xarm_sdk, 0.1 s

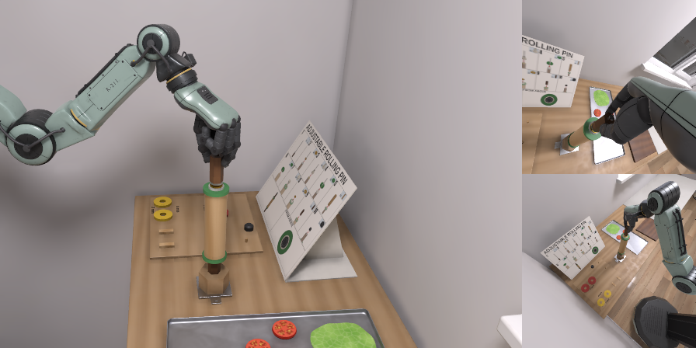R 667 -381 1152, 1 1 -100, 56 -83 0, 9, tips 19 37 148, 21 76 150, 8 53 77, -13 50 69. Camera 192 -1276 1643, 49 74 -46, 85 -52 6
arm.set_servo_cartesian([666.8, -381.0, 1152.4, -179.9, -0.8, 33.7])
arm.set_gripper_position(64)
arm.move_thumb(18.8, 36.8, 148.5)
arm.move_index(20.6, 76.3, 150.1)
arm.move_middle(8.2, 53.0, 77.5)
arm.move_ring(-13.3, 49.9, 68.9)

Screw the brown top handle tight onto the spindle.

arm.set_servo_cartesian([666.8, -381.6, 1152.3, -180.1, 0.1, 11.5])
arm.set_gripper_position(0)
arm.move_thumb(20.7, 52.4, 144.3)
arm.move_index(22.6, 62.6, 146.2)
arm.move_middle(8.1, 53.4, 76.4)
arm.move_ring(-13.3, 51.4, 67.9)
